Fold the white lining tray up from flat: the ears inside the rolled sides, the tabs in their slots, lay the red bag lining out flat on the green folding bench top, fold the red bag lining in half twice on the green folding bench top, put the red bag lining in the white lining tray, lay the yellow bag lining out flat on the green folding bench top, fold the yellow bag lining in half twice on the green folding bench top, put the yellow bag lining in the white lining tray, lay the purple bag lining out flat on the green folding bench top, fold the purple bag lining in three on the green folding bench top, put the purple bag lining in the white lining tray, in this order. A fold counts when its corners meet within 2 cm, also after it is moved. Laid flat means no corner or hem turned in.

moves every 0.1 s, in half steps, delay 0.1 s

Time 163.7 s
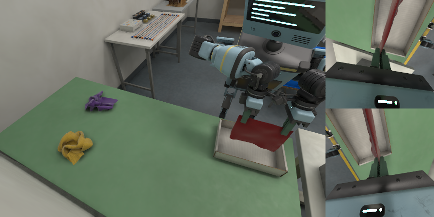C547 R581630349492598481461479410003e542582423 L613628334491598481539521590004e694582357

R487508463493494504500 L492508469491494503500
R482518443489492505500 L486518453489492505500
R479526434486492505500 L485528446486492505500
R483544447486494505500e503524483 L487544454486494505500
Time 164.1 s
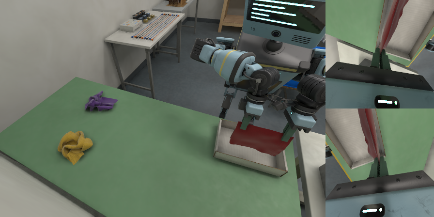C547 R578633338490596473466471410003e544586419 L611632325490596473534529589004e692584356

R490558469489496505500e495522491 L492558471487496504500e500518492
R493566484490498504500e489524497 L496566487490498504500e502518490
R497564494491500503500 L499564496493500504500
R503560511 L504560510496500501500
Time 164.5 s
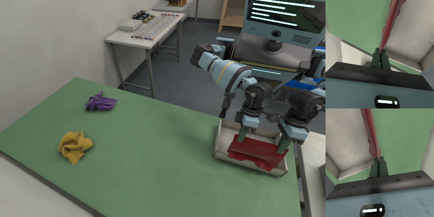C547 R576645333488593466469464412003e543589418 L609643321488593466531536588004e692587354

R509550527496500501500 L511550526497500500500
R514546544 L516546546497500500500
R518544554497500503500e480498516 L520544556496500501500e518498499
R521546557496500501500e483496516 L521546557496500501500
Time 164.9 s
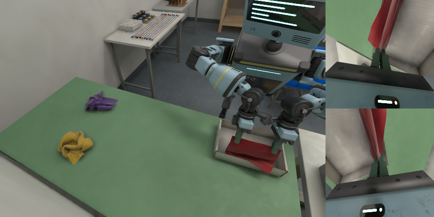C547 R579657342487592463469460413003e538593420 L612656329487592463531540586004e695590352

R521550554496500501500 L521548554497500503500
R520554553496500501500 L521554554496500501500
R518554551494500503500 L520554553496500501500
R517552550494500503500 L518552551496500501500
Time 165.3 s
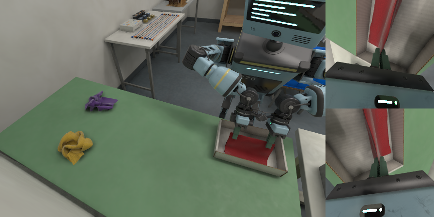C547 R583668354485590459470457415003e535594422 L617667341485590459531543585004e697592351

R516548546496500501517 L516548546496500501516
R513542534 L512542536e489512497
R508534523 L508534523499500501500e490508498
R505522511 L505522514500500500500
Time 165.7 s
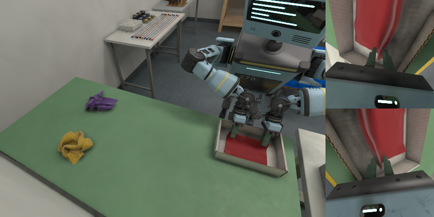C547 R586677362485589457470455416020e534598422 L619676348484589457530545584020e695595351

R504510507503500500500 L503510509501500499500
R503502509504500499500 L503502509506500497500
R504498510509500497500 L504498510510500496500
R505496514517500495500 L504496513517500495500
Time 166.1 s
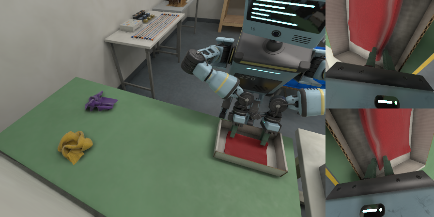C547 R587678363486591461469458415020e534599422 L620677351486591461531542585020e695596351

R505494514523500492500 L505494514523500492500
R503486509526500489500e500492503 L504486510527500491500
R503474506529500490500e504486502 L501474504529500490500
R503448503526500489500 L500448500524500491500
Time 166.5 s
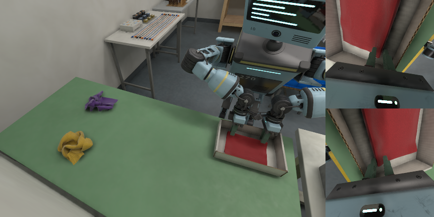C547 R587675366492597478467477408020e534597422 L621674353492597478533523592020e697596350

R501426501523500492500 L500426500521500494500
R503410509520500492500 L503410509520500492500e510468510
R508412517520500492500 L507412516520500492500e504464513
R508428523519500493500 L506428521517500495500
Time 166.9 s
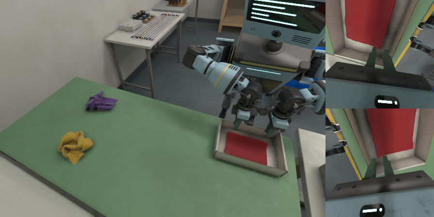C547 R588657367498600493466493406020e535591424 L621656354498600494534507594020e699590352

R508450523514500495500 L506448521513500496500
R505474514 L505472514507500496500
R501492504
hold
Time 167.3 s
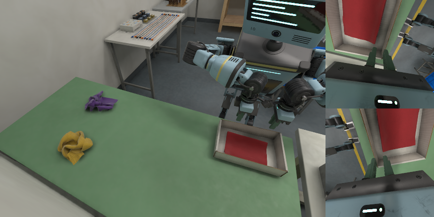C547 R589650370500600500466500406020e535589425 L623649358500600500534500594020e700588353

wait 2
B500499500
R500500500 B501496500
B503493500
B504491500
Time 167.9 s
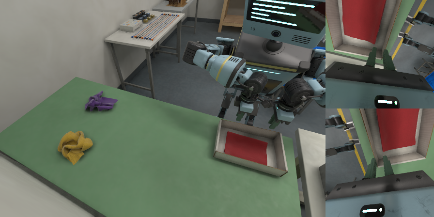C547 R588650370500600500466500406020e534589425 L622649358500600500534500594020e698588353

B504489500
B505486500
B506484500
B508481500
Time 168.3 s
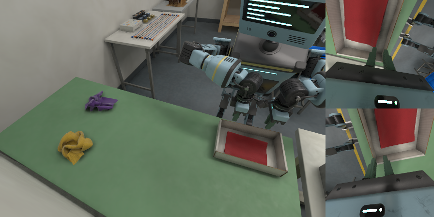C547 R584650371500600500466500406020e529589425 L617649358500600500534500594020e694588353

B508479500
B509477501
B510475501
L500500500 B511473500
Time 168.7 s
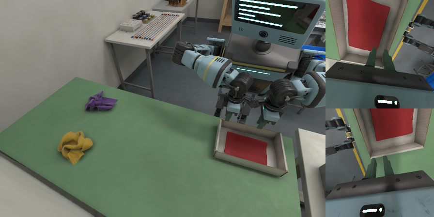C547 R573650371500600500466500406020e517589425 L606649358500600500534500594020e682588354

B511471500
B512469500
B512467500
B513466500
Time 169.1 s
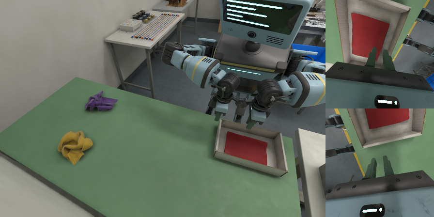C547 R559650372500600500466500406020e503589426 L592649359500600500534500594020e667588355

B514465501
B514464501
B514462500
B515461500
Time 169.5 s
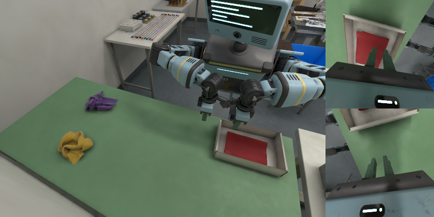C547 R543651372500600500466500406020e486589427 L576649359500600500534500594020e651588356

B515461500
B515460501
B516459501
B516460500
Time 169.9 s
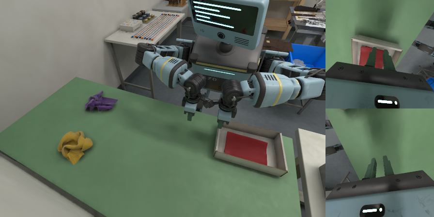C547 R525650373500600500467500406020e468589427 L558649360500600500534500594020e633588357

B516460500
B516459500
B515460501
B515460501
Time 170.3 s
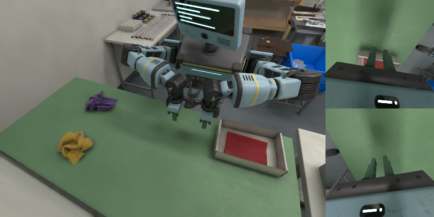C547 R506651374500600500467500406020e449589428 L539649361500600500534500594020e614588357

B515460500
B515461500
B515463500
B514464501
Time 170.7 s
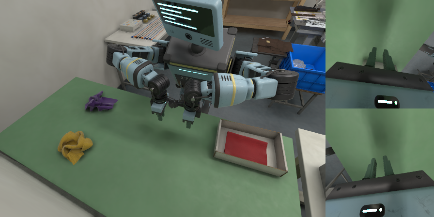C547 R488651375500600500467500406020e431589429 L521649362500600500534500594020e596588358

B513465500
B513466500
B513467500
B512469501
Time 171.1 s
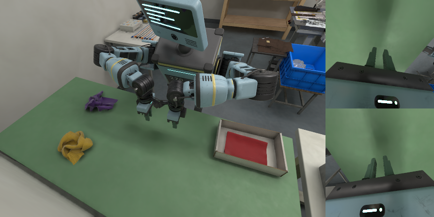C547 R472650375500600500467500406020e416589429 L505649363500600500533500594020e581588359

B511471501
B510473500
B510475500
B509477500
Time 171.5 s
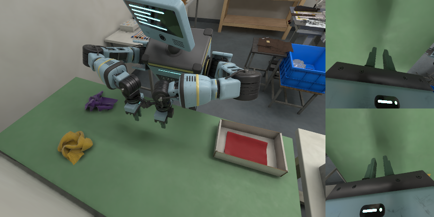C547 R459650376500600500467500406020e403589430 L492649363500600500533500594020e568588359

B508479500
B507481500
B506484500
B506486500
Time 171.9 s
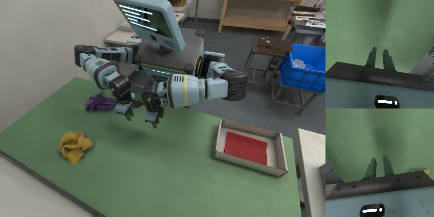C547 R449651376500600500467500406020e394589430 L483649364500600500533500594020e559588360

B505488500
B503491500
B502494500
B501497500
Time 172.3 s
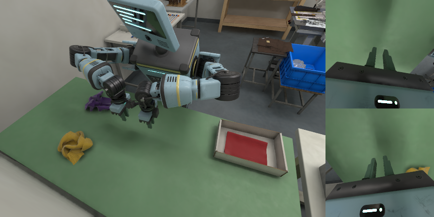C547 R444651376500600500467500406020e390589430 L478649364500600500533500594020e555588360

hold
hold
hold
hold
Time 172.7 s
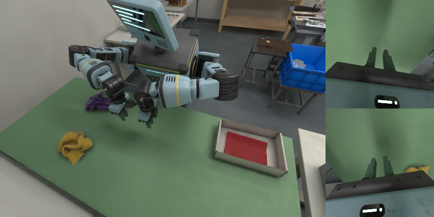C547 R444650376500600500467500406020e390589430 L478649364500600500533500594020e555588360

R485502492497510500480
R468502481496522501500
R443506466491540503500
R421508454489554503500
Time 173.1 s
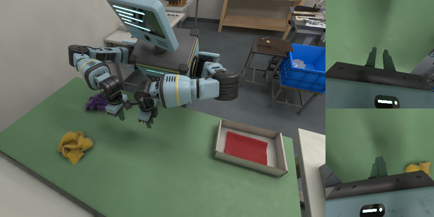C547 R438651372499600496452496412000e388590432 L478649364500600500533500594020e555588360

R407512448484564501500e480504519
R401516445483570500500e481506518
R400518443480570499500e483510514
R398522442482570498500e486516508
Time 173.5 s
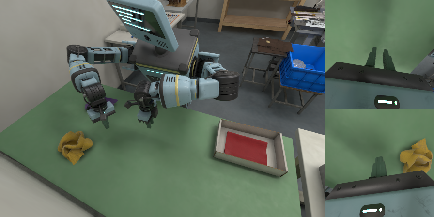C547 R417654360495599486416488447000e383592435 L477649364500600500533500594020e555588360

R401526442480568497500
R403530443480566494500
R403532443479566492500
R404534445478564491500e496532490
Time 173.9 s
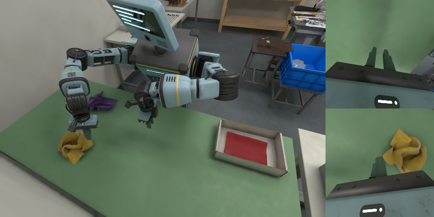C547 R396660348490597476401488496000e381598435 L477649364500600500533500594020e555588360

R411536449478560491500e500530486
R419534452480554491500e503534486
R440526463485540492500e506526483
R464518476489526494500
